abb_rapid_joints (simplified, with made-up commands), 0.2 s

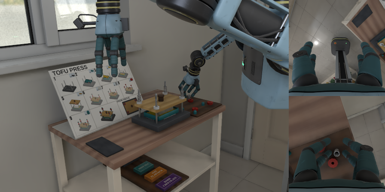R joints 61 115 -101 106 -115 39 -22, 259 -645 41, 20 -33 -92, -86 -51 0, 28, tips 19 -22 131, 19 22 131, -19 22 131, -19 -22 131. L joints 118 24 -98 80 -65 98 -34, 495 86 347, 0 0 -100, 0 -100 0, 112, tips 19 66 131, 19 -66 131, -19 -66 131, -19 66 131. Torso joints 688. Base. Camera 335 778 489, 11 -95 -31, -99 -10 -3
T_ROB_R: MoveAbsJ [61.4,115.5,-101.1,106.2,-115.3,38.5,-22.1], v10, fine, tool0;
T_ROB_R: g_MoveTo 27.6;
T_ROB_R: Set_thumb [18.7,-21.9,130.9];
T_ROB_R: Set_index [18.6,21.8,131.1];
T_ROB_R: Set_middle [-18.6,22.0,131.4];
T_ROB_R: Set_ring [-18.6,-21.8,131.3];
T_ROB_L: MoveAbsJ [118.1,23.8,-98.4,79.7,-65.4,97.7,-34.3], v10, fine, tool0;
T_ROB_L: g_MoveTo 111.7;
T_ROB_L: Set_thumb [18.6,66.1,131.0];
T_ROB_L: Set_index [18.6,-66.1,131.0];
T_ROB_L: Set_middle [-18.6,-66.1,131.0];
T_ROB_L: Set_ring [-18.6,66.1,131.0];
Set_torso [687.9];
Set_base [0.0,0.0,0.0];

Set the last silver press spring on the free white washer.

T_ROB_R: MoveAbsJ [61.3,115.3,-101.2,106.2,-115.4,38.4,-21.9], v10, fine, tool0;
T_ROB_R: g_MoveTo 25.4;
T_ROB_R: Set_thumb [18.7,-19.4,130.9];
T_ROB_R: Set_index [18.6,19.4,131.1];
T_ROB_R: Set_middle [-18.6,19.1,131.4];
T_ROB_R: Set_ring [-18.6,-19.3,131.2];
